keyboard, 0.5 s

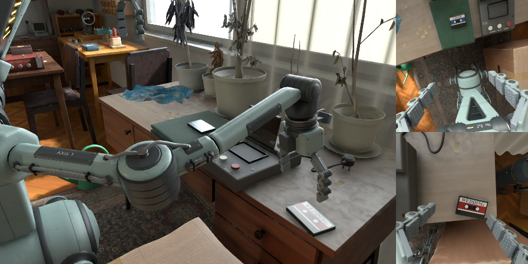R 244 413 588, 18 98 7, 37 0 -93, 116. L -196 122 901, 0 100 0, 54 0 -84, 116. Camera 492, 0 42 91, 100 1 0

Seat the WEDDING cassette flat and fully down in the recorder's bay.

R> d13 f14 s28
